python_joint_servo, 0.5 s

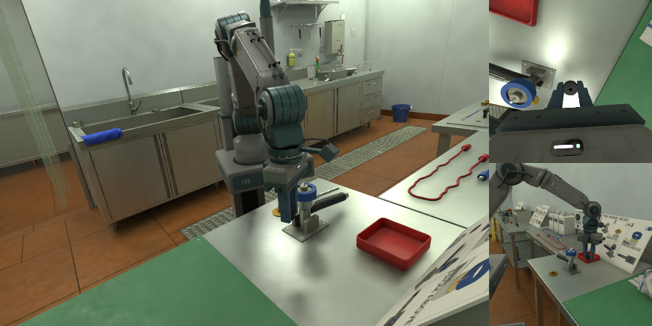R joints 19 36 17 86 -11 60 -43, 621 -80 889, 0 0 -100, 69 -72 0, 26. Torso joints 419. Base. Camera 1093 -266 1205, -91 20 -36, 26 96 -11
arm.servo_j([0.339, 0.625, 0.295, 1.502, -0.197, 1.048, -0.758])
arm.gripper.move(0.026)
torso.move(0.419)
base.move(0.000, 0.000, 0.000)

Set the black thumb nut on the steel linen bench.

arm.servo_j([0.214, 0.712, 0.102, 1.538, -0.091, 0.897, -0.091])
arm.gripper.move(0.000)
